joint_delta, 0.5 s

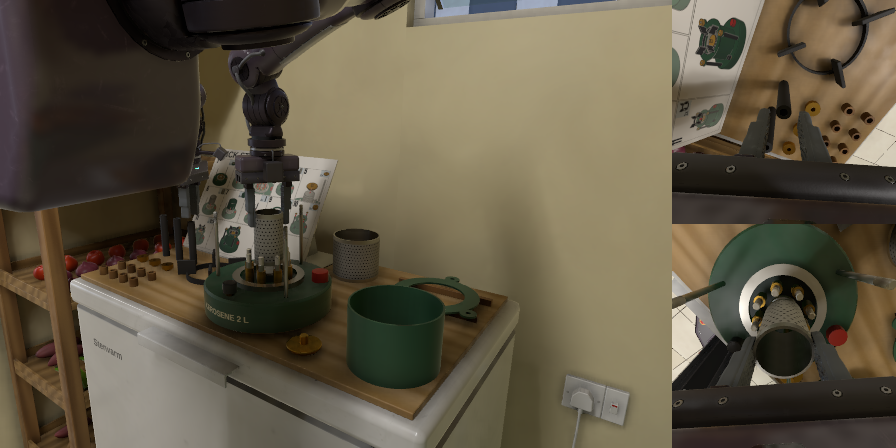R joints 104 0 -114 82 -68 17 120, 476 46 194, 0 -1 -100, 79 -61 0, 55. L joints 99 39 -124 64 -67 18 39, 586 357 148, 0 0 -100, -98 -22 0, 29. Torso joints 854. Base. Camera -220 -451 407, 86 44 -25, 46 -89 2

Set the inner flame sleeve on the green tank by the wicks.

R490496495497507488503493 B500500500
